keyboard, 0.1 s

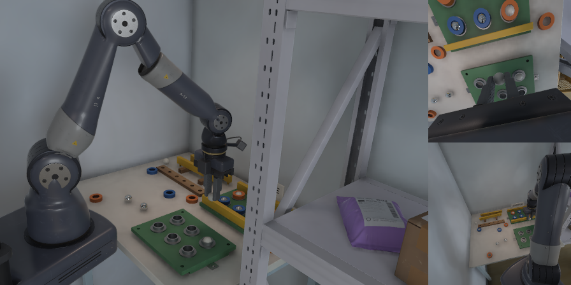R 21 548 1023, 0 100 1, 70 0 -72, 23. Base. Camera 1481, 2 36 93, 100 -5 0

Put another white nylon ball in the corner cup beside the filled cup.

> a10 s22 x23
